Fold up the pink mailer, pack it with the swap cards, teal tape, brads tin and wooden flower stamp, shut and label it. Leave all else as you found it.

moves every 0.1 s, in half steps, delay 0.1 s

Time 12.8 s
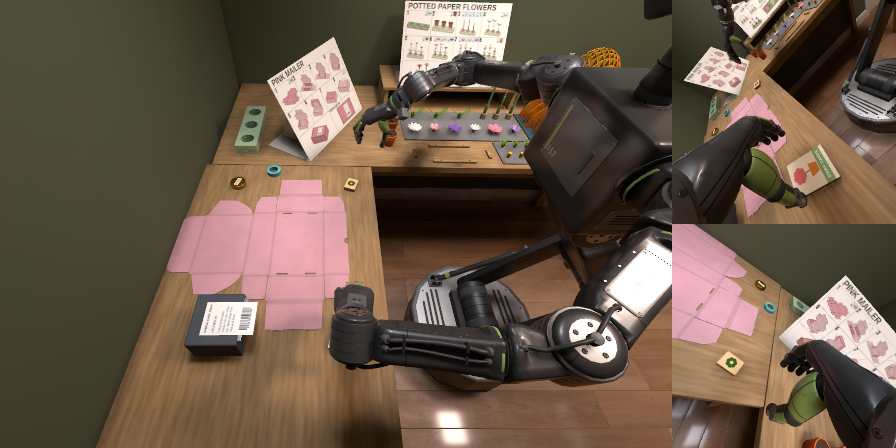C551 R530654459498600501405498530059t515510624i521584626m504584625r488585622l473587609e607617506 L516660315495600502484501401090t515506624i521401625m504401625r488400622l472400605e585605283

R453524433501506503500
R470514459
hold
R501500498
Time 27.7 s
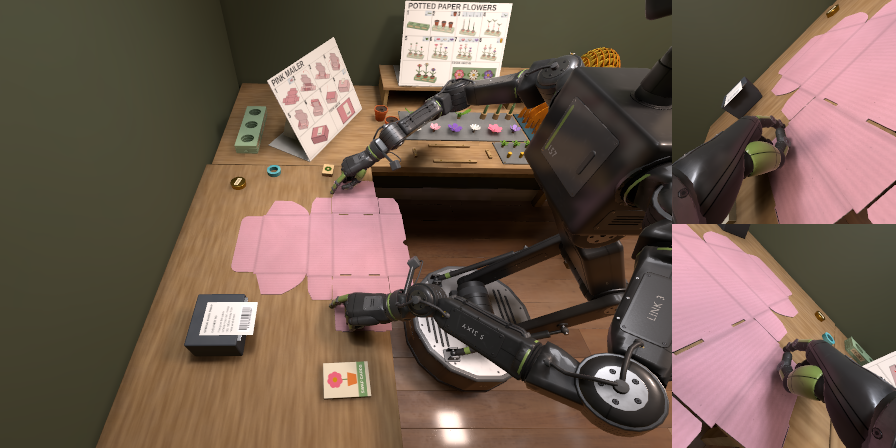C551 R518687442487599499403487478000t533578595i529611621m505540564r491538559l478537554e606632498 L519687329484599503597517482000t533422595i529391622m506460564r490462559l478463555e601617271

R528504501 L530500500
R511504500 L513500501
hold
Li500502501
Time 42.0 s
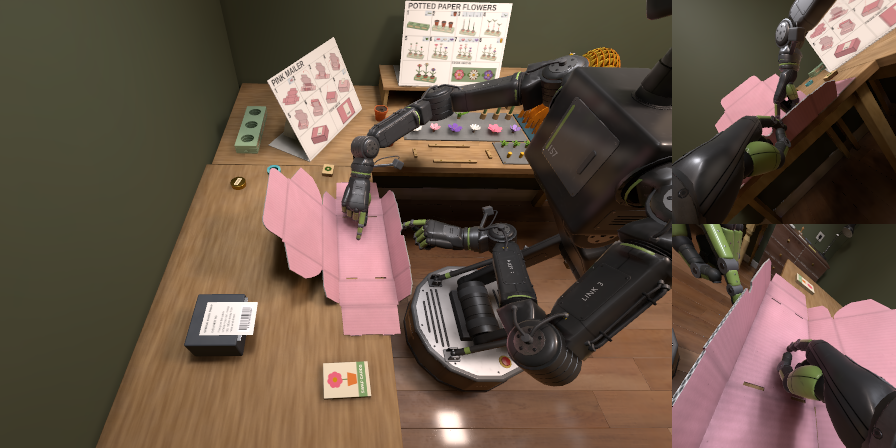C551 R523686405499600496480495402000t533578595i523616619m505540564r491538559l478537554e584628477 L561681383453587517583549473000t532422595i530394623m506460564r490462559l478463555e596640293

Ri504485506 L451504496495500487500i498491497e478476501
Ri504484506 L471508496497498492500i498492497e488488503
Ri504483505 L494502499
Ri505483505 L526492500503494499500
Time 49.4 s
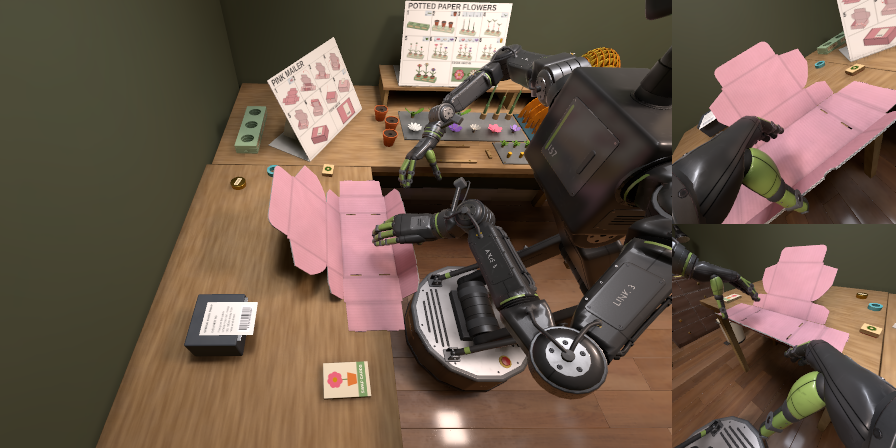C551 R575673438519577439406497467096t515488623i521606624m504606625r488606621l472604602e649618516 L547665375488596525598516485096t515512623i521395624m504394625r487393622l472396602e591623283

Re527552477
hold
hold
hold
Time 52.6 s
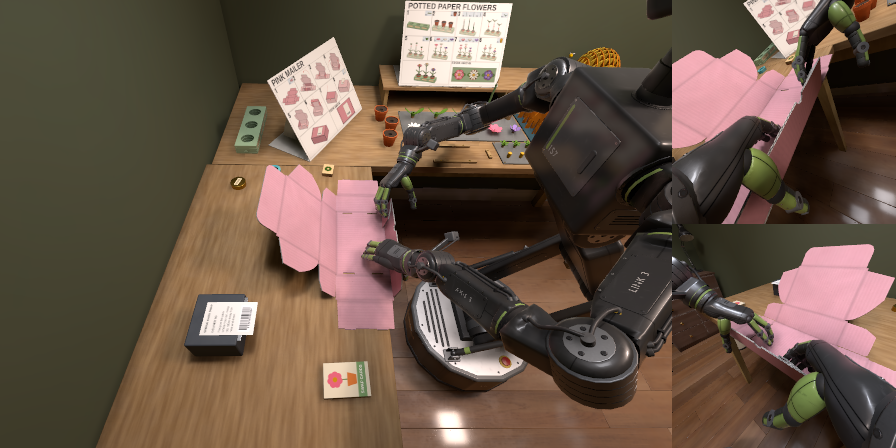C551 R552674408521577439407496463082t515499625i521598625m504595625r488595621l473596607e625650491 L542684367501598520571513430096t515513623i521394624m504392625r487393622l472396602e588607279

R463494584t500504500i500495500m500498500r500494500l500495502 Lt500498500
R461488590t500508501i500494501m500497501 Lm499510502
R445484585496508498500t500509500i500495500m500497500r500497500l500497501 Lt499497500
R427484573493516495500t500509500i500495500m500496500r500497500l500498501 Lt499496501m499510502
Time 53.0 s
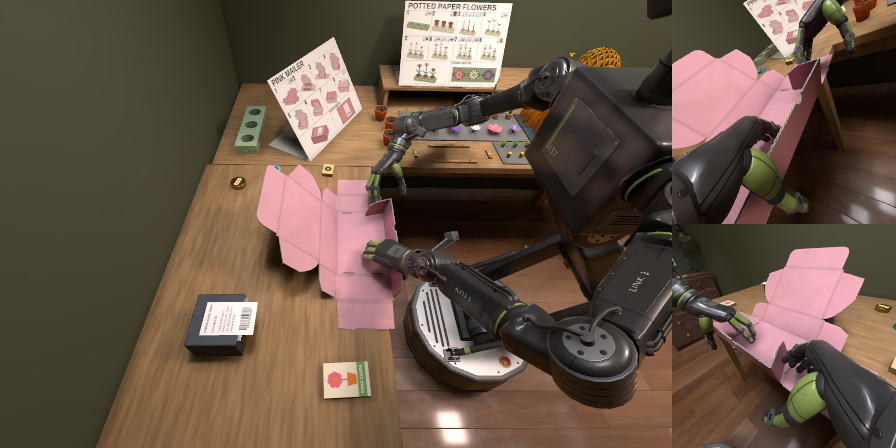C551 R545673424522577439407497462074t515503625i521592626m504593625r488590621l472591608e624645497 L542684367501598519570513430096t516511623i521394624m504392625r487393622l472396602e588606279

R408490549492522494500t500505499i500492499m500490500r500495500l500494501
R393494530492524494500i500490500m500488500r500495500
R386498516492526494500t500503500i500495500m500495500r500495500l500496500
R392502507492526494500t500504500i500496500m500495500r500495500l500497499 Lm499511502
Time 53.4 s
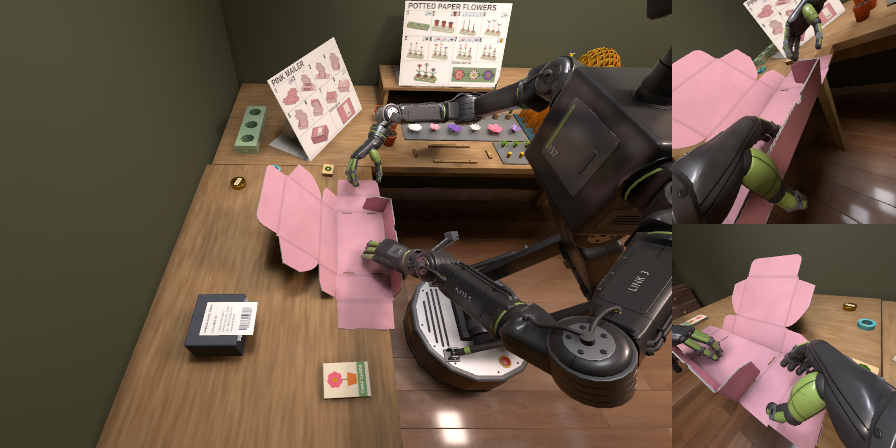C551 R526671436516572432403499476056t515511624i521582625m504583625r488585621l473585610e615644493 L542684367501598520570513430096t515508623i521394624m504392625r487393622l472396602e588606279

R434502502495518496500t500501500i500499500m500499500r500496500l500497499
R477500499t500506500i500495500m500497500l500498500
Rt500502500i500499500m500499500
R503498499t500507499i500496499m500497499 Lt501500500m498511503
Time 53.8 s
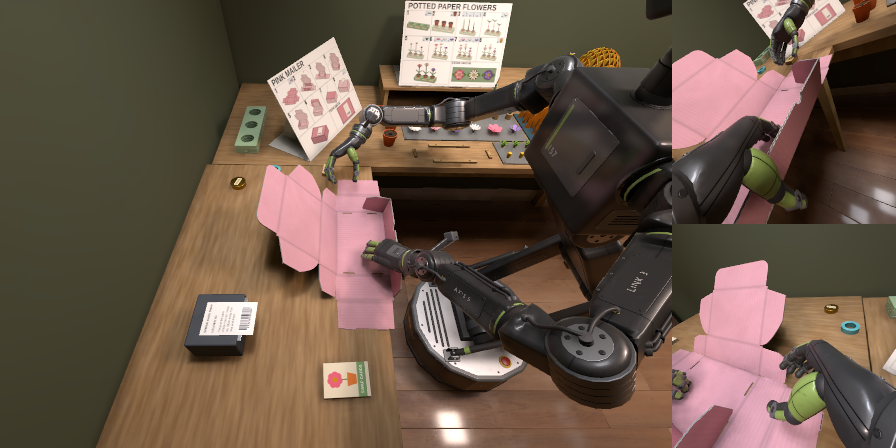C551 R511671437510568427401501488049t515515624i521578625m504579625r488580621l473581609e605644487 L542684367501598520570513430096t515507624i521394624m504393625r487393622l472396602e588606279

Rt500499500i500502500m499500500
R480500500498506499500
R434504502493516497500m500501500
R401506496493520497500 L506514496m499511502
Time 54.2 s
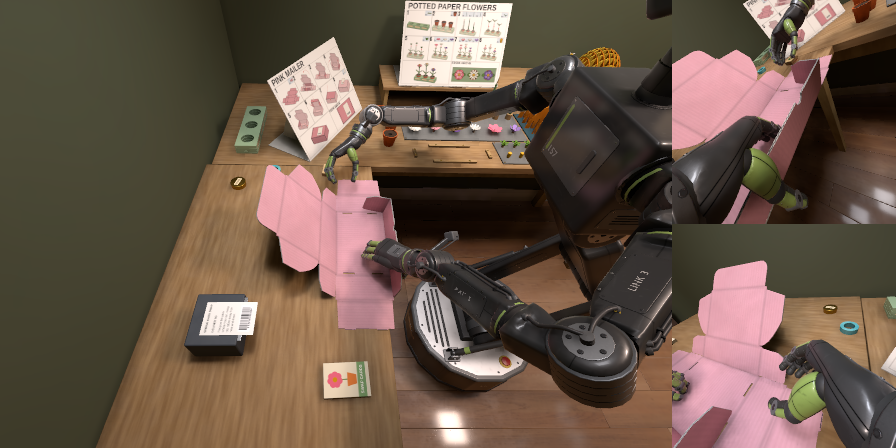C551 R510672437508568427400501490046t515517624i521578625m504578625r488579621l473581609e604644486 L542684367501598520570513430096t516507623i521394624m504393626r487393622l472396602e588606280

R397508486496514498500
R413508470
R450510445500500500500 Lt499500500
R491510431498498499500
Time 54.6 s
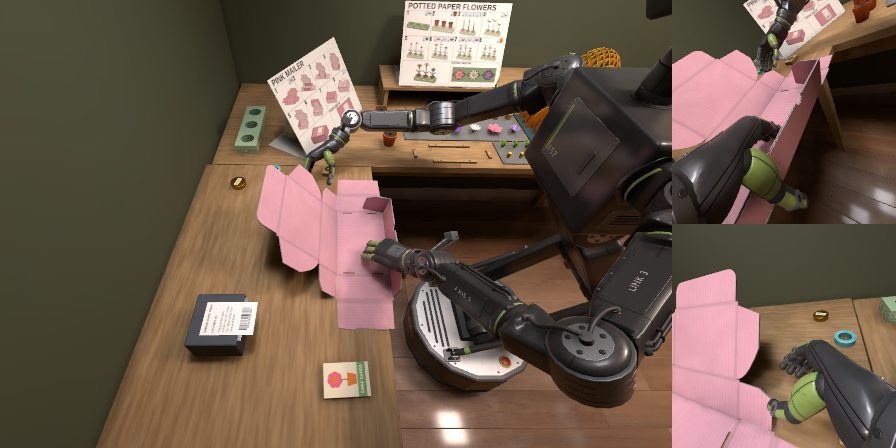C551 R490674434503564423400503499047t515516624i521578625m504578625r488579621l473581609e588638471 L542684367501598520570513430096t516507623i521394624m504394625r487393622l472396602e588606280

R533508449487490499500t500498500
R563508466479480497500t500492501
R574510471482474496500t500487502
R573514458488472497500t500483502 Lm500501501
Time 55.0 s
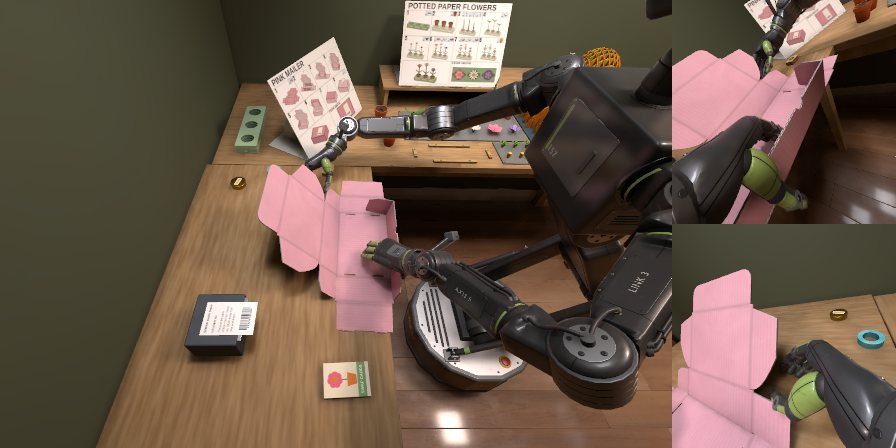C551 R495673425510556418401503490038t516526623i521578625m504579625r488579621l473581609e589641468 L542683367501598520570514430094t516508623i521394624m503402626r487393622l472396602e589606279

R562506453494480499500t499487501e530528511 Lm500498501
R551498453496488500500t500502500i500495500m500496500r500495500l500496500 Lm500497501
R539498451492498499500t502505500 Lm500495501
R529502443486506496500t505511500i500489500m500489500r500489500l500490500 Lm500492501
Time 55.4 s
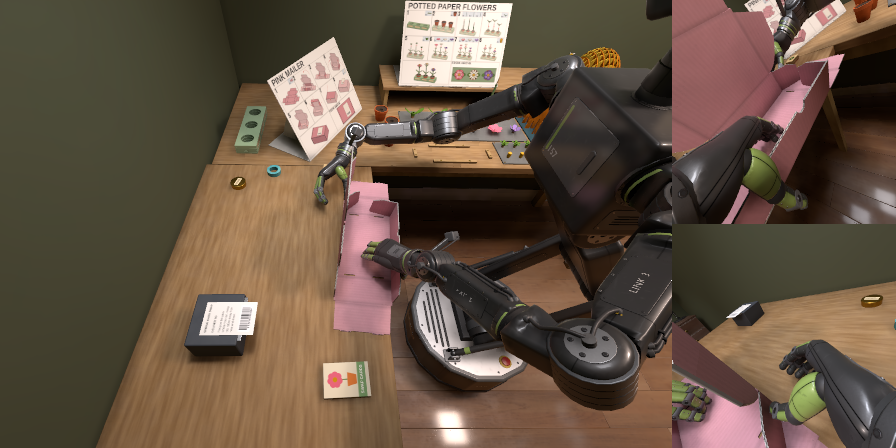C551 R507674417521553418403503477043t508518624i521576625m504576625r488577621l473579609e595646470 L542683367501598519571513431093t515508623i521394624m503404625r487393622l472396602e589606279

R519500443482514496500t508510501i500488500m500489500r500488500l500489500 Lm500490501
R512498447480518496500t509508502i500487500m500489501r500488500l500489500 Lm501488501
R509498454484518497500t508504502i500494500m500496500r500495500l500495500 Lm501488501
R507498464486516498500t508499502i500496500m500495500r500496500l500494500
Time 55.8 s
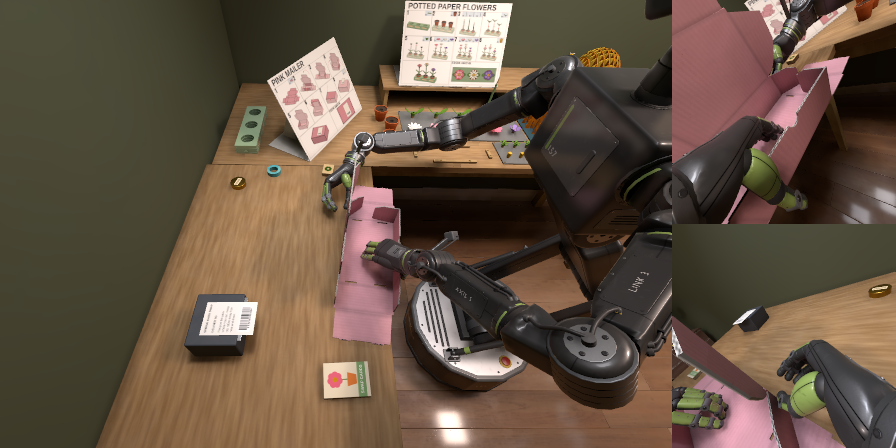C551 R509674409515544411401503485016t507533622i521563626m504565625r488564621l472568609e599651468 L542684367501598519571513431096t515508623i521394624m503395625r487393622l472396602e589607279

R508498466486514498500t507494502m500499500
R507500475488512497500t504497501i500496499m500497500 Lm501499500
R507500479492508499500t504503499i500494498m500496499r500499500 Lm500501500
Rt504504499
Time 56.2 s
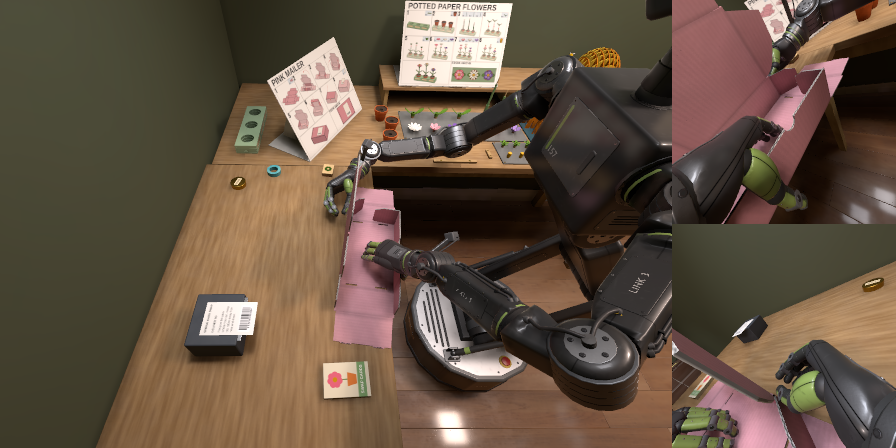C551 R509674405506535407400504495006t511539622i521559625m504561625r488561621l472562609e604655466 L542684366501598519571513431096t515508623i521394624m504389625r487393622l472396602e589607279

Rt504492503i500503501m500499500 Lm500503501
Rt504487505m500501501 Lt501500500m501504501
Rt504485505 Lm500505502
Rt504480503i500508500m500507500r500506500l500507500 Lm500506502
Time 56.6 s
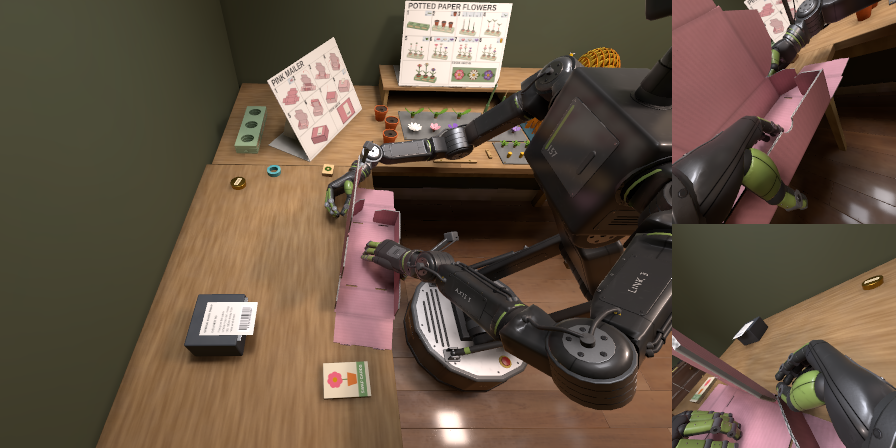C551 R509674403505534406400503496002t514541622i521558625m504559625r488560621l472562609e605656465 L542684366501598519571513431096t515508623i521394624m504389624r487393622l472396602e589607279

Rt504468501i500517500m500512500r500516500l500517500
Rt503468499i500516500m500513500 Lm498505502
Rt503473498m500512500r500510500l500510499 Lm497504502
Rt502482497m500507500 Lm497503502
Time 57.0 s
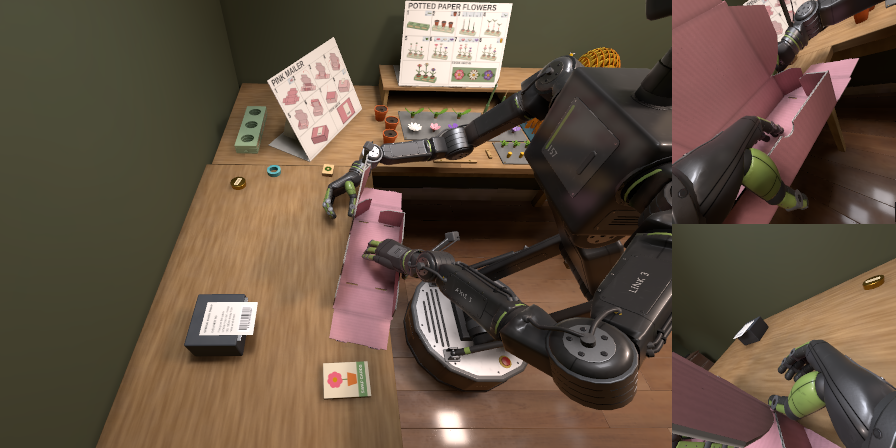C551 R509674403505534406400503496044t516514625i521575626m504572625r488575622l472577610e604656465 L543684367501598520570513430096t516508623i521394624m508394625r487393622l472396602e588606279

Lt499500500
Rt502492498 Lm496502501
Rt502496499 Lm495503501
Rt502498500 Lm494503501
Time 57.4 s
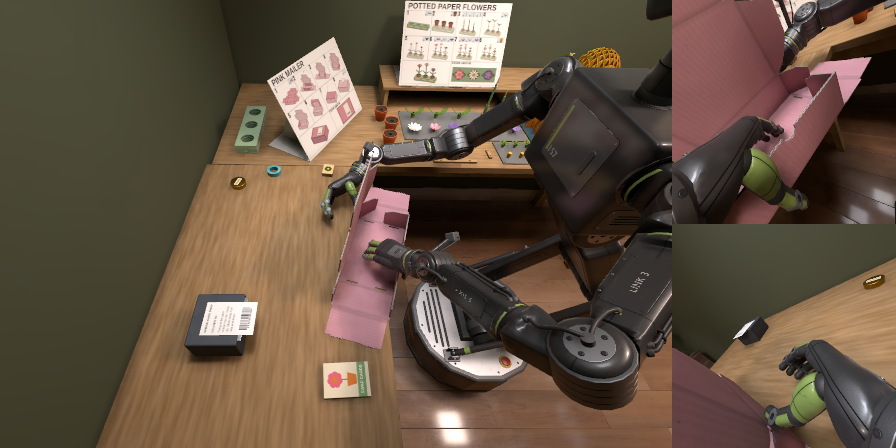C551 R509674403505534406400503496054t516507623i521577626m504577625r488577622l472579609e604656465 L543684367502598520570513430096t516508623i521394624m508394625r487393622l472396602e588606279

Rt503499500
Rt505500500 Lm493503502
Rt503501500
Rt502501500 Lm492503502
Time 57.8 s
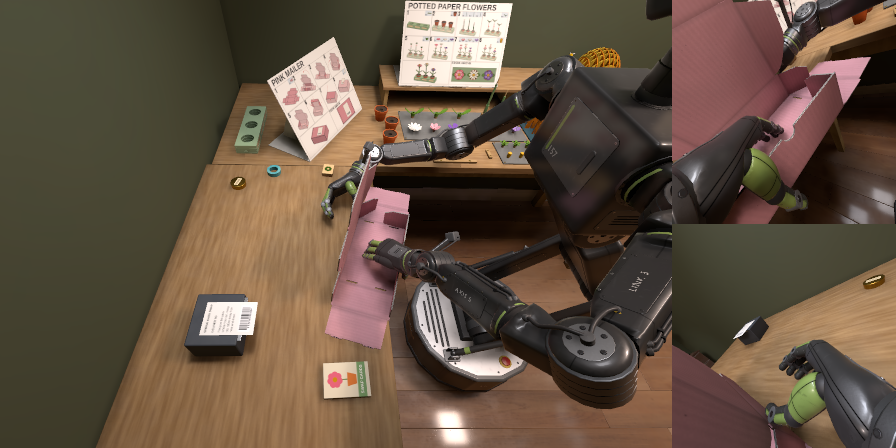C551 R509674403505534406400503496051t518510623i521577626m504577625r488577622l472579609e605656465 L543684367502598520570513430096t515508623i521394624m506393625r487393622l472396602e588606279

Rt500502500 Lm492503501
Rt499502501
Rt498503501
Rt497503501 Lm496506501
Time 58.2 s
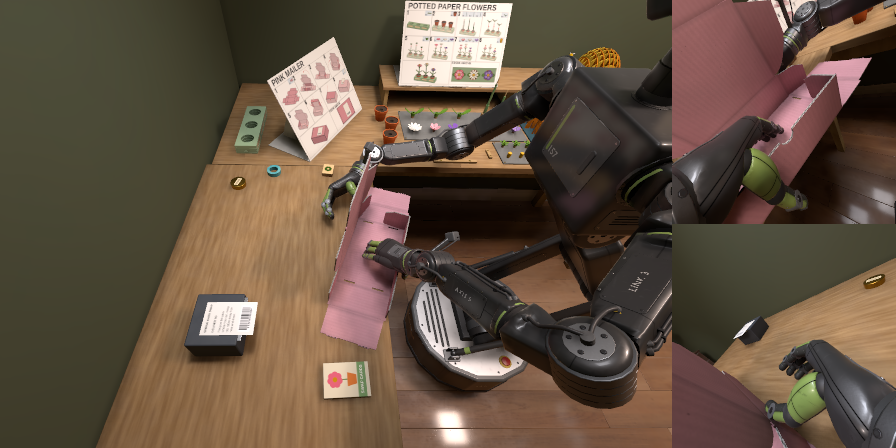C551 R509674402505534406400503496049t518513624i521577626m504577625r488577622l472579609e605656465 L543684367502598520570513430096t515508623i521394624m503391625r487393622l472396602e588606280

hold
R500498509502500501500t498493500i500508500m500508500r500508500l501508500 Lm496507502
R498494545509500500500t498480500i500517500m500518500r500516500l500516498 Lm497508502
R495490581517500501500t498477499r500516500
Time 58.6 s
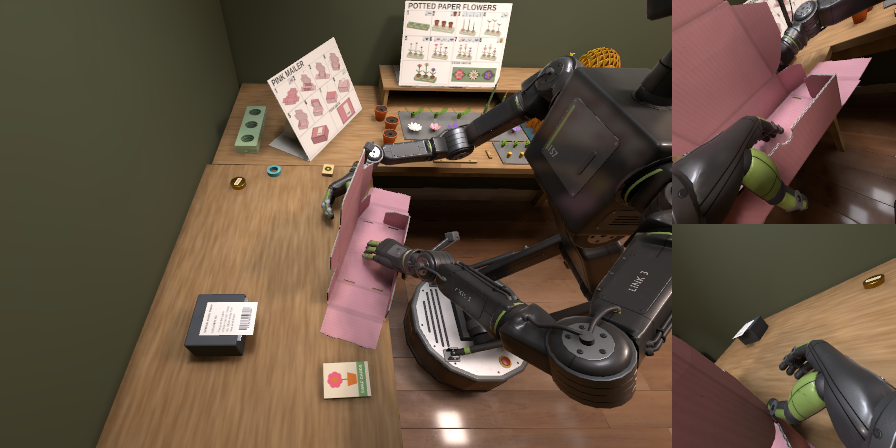C551 R509674403505534406400503496049t516515624i521579626m504579626r488579622l472582609e605656465 L543684367502598520570513429096t515508623i521394624m503391625r487393622l472396602e588606280

R496488599519500502500t499481498 Lt500499500m497509502
R498490589517498501500t500488498
R499494552t501501500 Lt501499500m498509502
R499496517t501507501 Lt501500500m498509502
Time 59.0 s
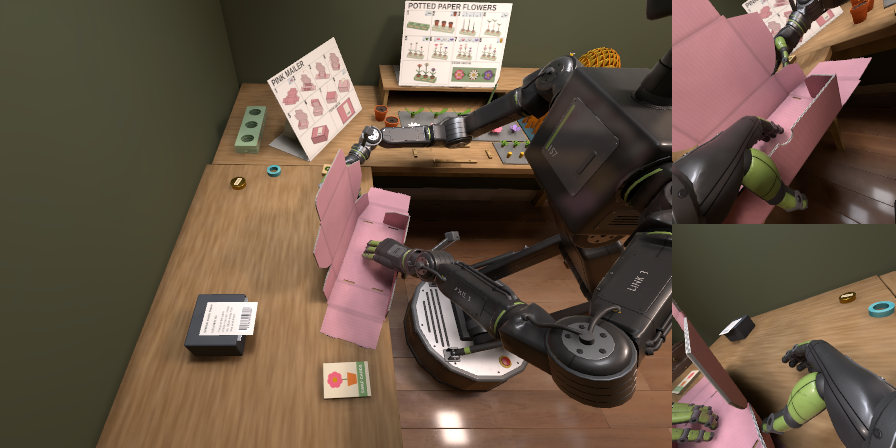C551 R509672421505546411400503496087t514492623i521594626m504595625r488595622l472595607e605652475 L542684367502598520570513430096t515508623i521394624m503392625r487393622l472396602e588606280

Lm498510503
hold
Rt500502500 Lm498510503
Lt499500500m498510502
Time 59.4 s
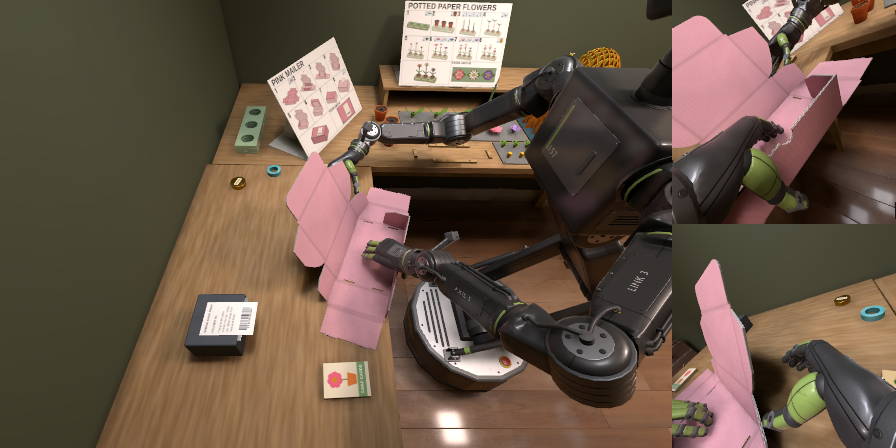C551 R508672424505547412400503496081t515498624i521594626m504595625r488595622l472595607e605651476 L542684367501598520570513430096t516508623i521394624m503392625r487393622l472396602e588606280

Lm498511502
hold
Lm499511502
hold
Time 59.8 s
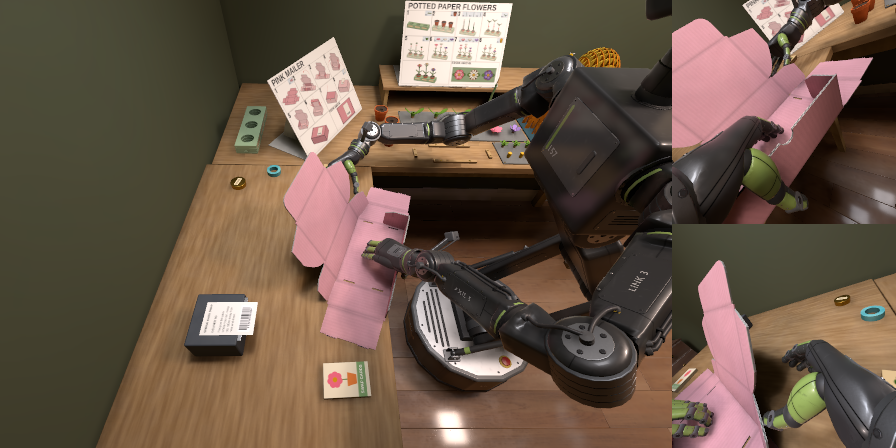C551 R508672424505547412400503496080t515500624i521594626m504595625r488595622l472595607e605651476 L542684367501598520570513430096t516509623i521394624m504393625r487393622l472396602e588606280

hold
hold
hold
Lm498511501
Lm498512501
hold
Lm498512502
hold
Lt499499500
hold
Lm498513502
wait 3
Lm498513503
hold
Lt500500501
Lt501500500m498514502
hold
hold
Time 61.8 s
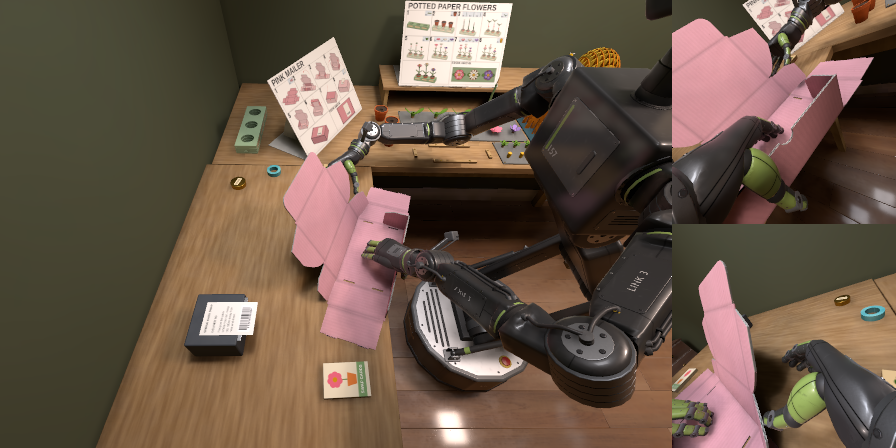C551 R508672424505547412400503496079t515500624i521594626m504595625r488595622l472595607e605651476 L542684367501598520570513430096t516508623i521394624m504393625r487393622l472396602e588606280

R504500502503508499500t500513500i500489500m500488500r500488500l501492502 L507518494
R509502504504516500500l501491502 L507520494
R511502505506520501500t500512500i500490500m500488500r500489500l500491502 L508524492
R512502503504518500500t500502500i500499500m500499500r500495500l500494500 L508526492
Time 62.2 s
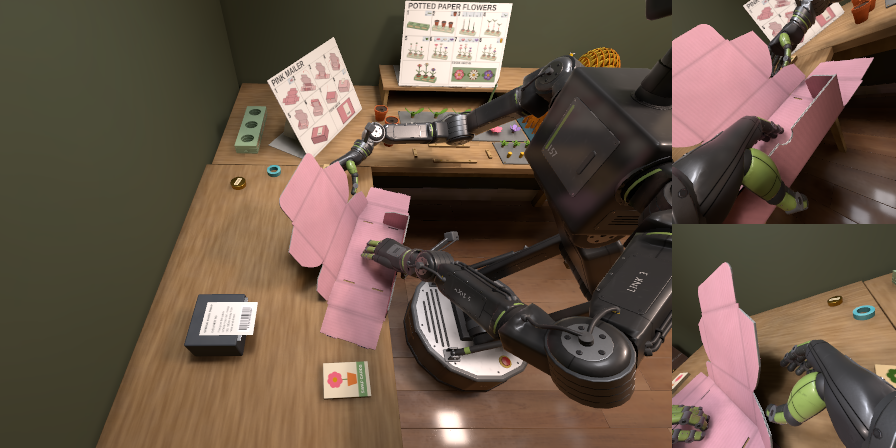C551 R509673424499549413400504504058t515511624i521584626m504584626r488584622l473587609e608652478 L542684368501598520570514430096t516509623i521394624m504394625r487393622l472396602e588607280

R509502504504518500500t501506500i500497500m500498500r500496500l500495500 L508528492
R509502504504518500500t500499500i500499500l500497500
R509502504504518500500t500505500i500496500m500496500e524502515 L508526492
R512502503504518500500t500501500 Lt499499501
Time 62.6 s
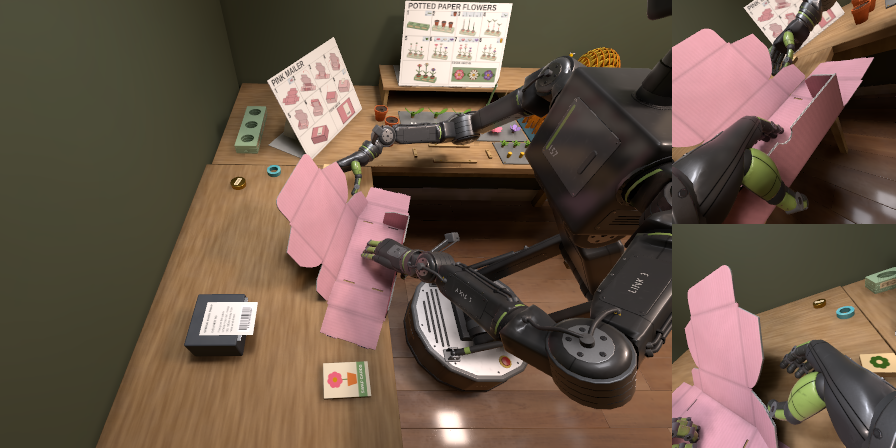C551 R511673426485552416402503519051t515515624i521580626m504580626r488579622l473581609e615653482 L542684368500598521570515430096t516508623i521394624m504394625r487393622l472396602e589608279

R520504494503508499500t500505499i500497499
R531506483501498498500t500499500i500499500 Lt499499500
R533506475500490500500
R531504470500484500500t500496500 Lm498513503
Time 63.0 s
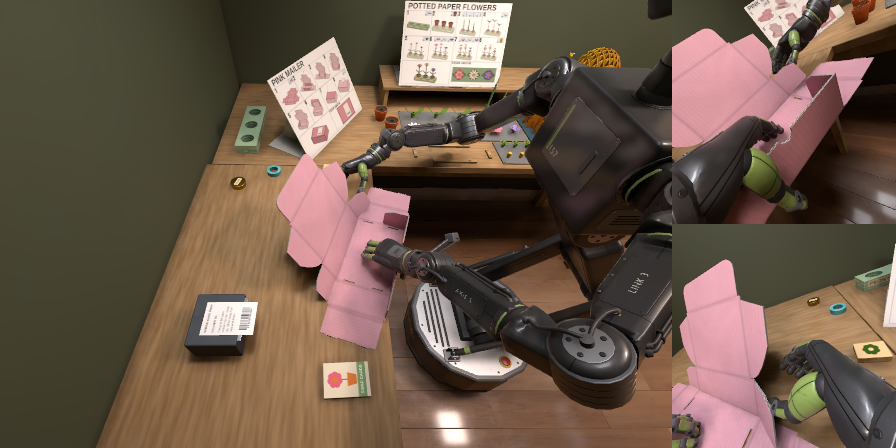C551 R517674423485553417402503520046t515517624i521578626m504579626r488579622l473581609e620655483 L542684368500598521570515430096t515508623i521394624m504394625r487393622l472396602e589608279

R529502469500482500500t500497500
R526500470500484500500
R518502479498490499500t500497501
hold
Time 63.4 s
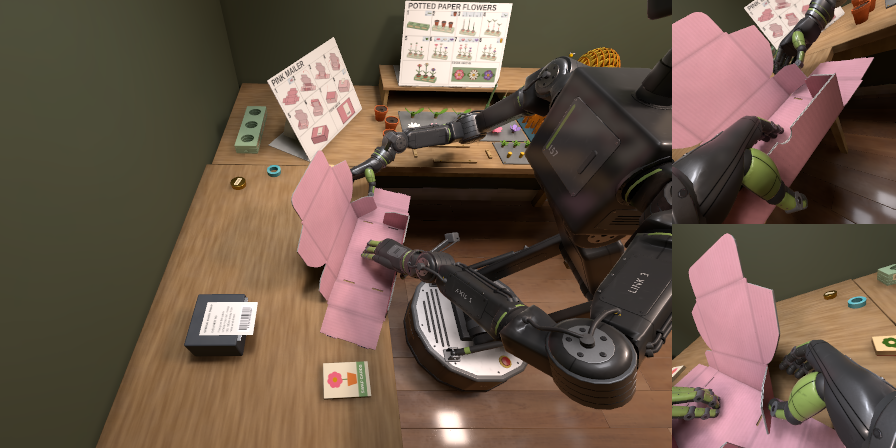C551 R522675418493553416401503510047t515516624i521578626m504579626r488579622l473581609e620654484 L542684368500598521570515430096t515508623i521394624m504394625r487393622l472396602e589608279

R499500497500498500500
Rt501498500 Lt501500500
hold
hold
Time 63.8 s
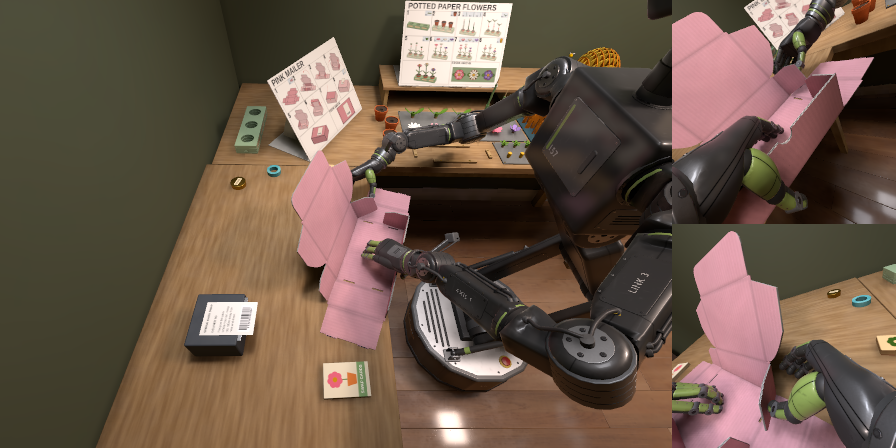C551 R522675417494553415400503509049t514514625i521578626m504579626r488579622l473581609e620654484 L542684368500598521570515430096t516508623i521394624m504394625r487393622l472396602e589608279

hold
R498500499t502499500
Rt502500500 Lt499500500
R498500499
Lm498513504
hold
Rt501501500
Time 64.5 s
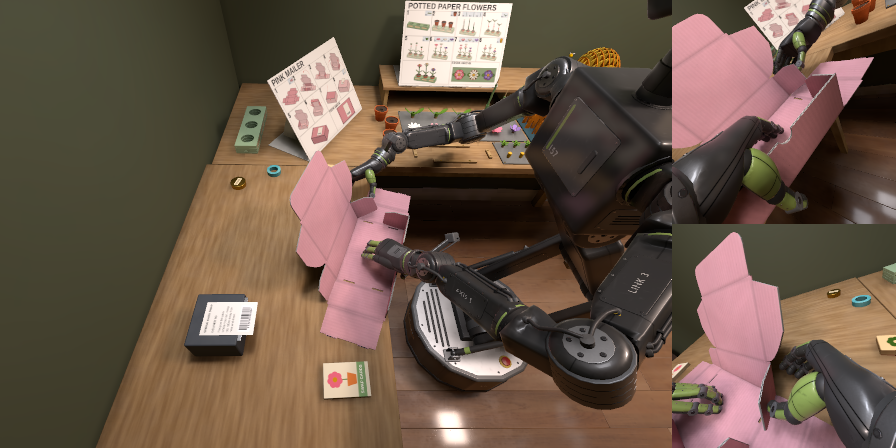C551 R522675418494553415400503509049t515514625i521578626m504579626r488579622l473581609e620654484 L542684368499598521570515430096t516508623i521394624m504394625r487393622l472396602e589608279

hold
Lm498513502
hold
Rt501498500i500502500m500502500r500502500l500502500
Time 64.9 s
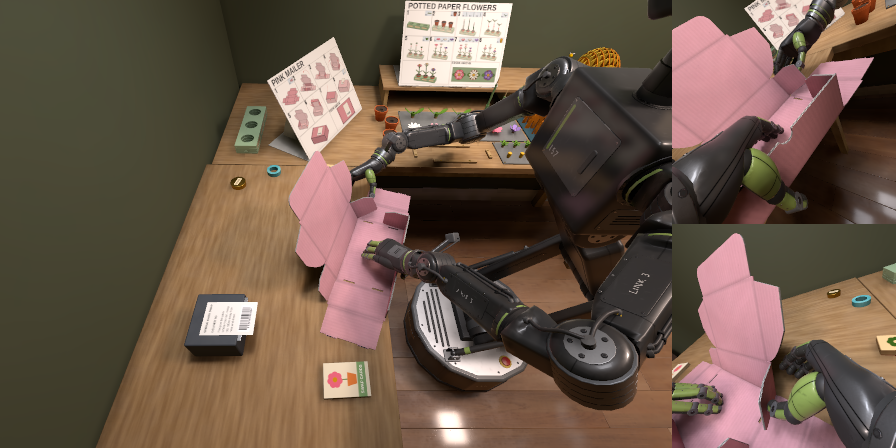C551 R522675418494553415400503509049t515515625i521578626m504579626r488579622l473581609e620654484 L542684367499598521570516430096t516508623i521394624m504394626r487393622l472396602e589608279

R499500488i500503500
R498500475l500502500
R497500468t500498500
R497500466t500502500i500498500m500497500r500498500l500498500
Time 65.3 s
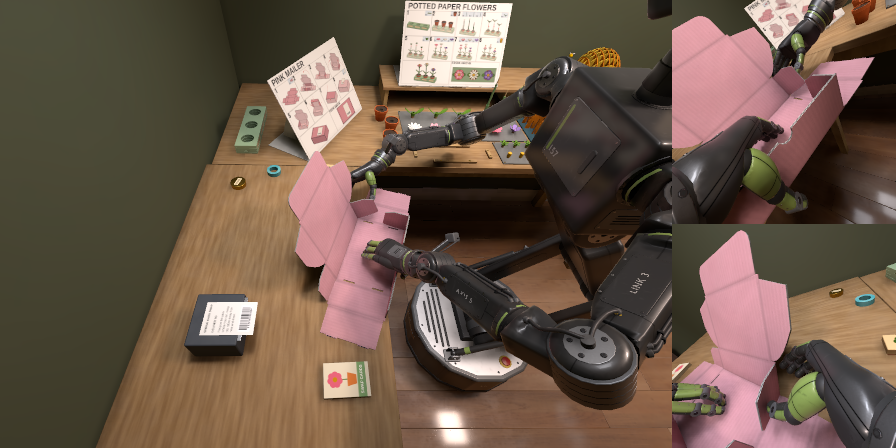C551 R522675414494553415400503509053t516513624i521581626m504580626r488581622l472583609e619655481 L542684367499598521570516430096t516508623i521394624m504394626r487393622l472396602e589608279

R497500466496506500500t500505500i500495500m500494500r500495500l500495500
R497498468488512501500r500495500
R497498468484514502500t500505500i500500499m500495500r500495500l500496500 Lm499512502
R497498468484514502500t500507500i500501500m500495500r500494500l500493500
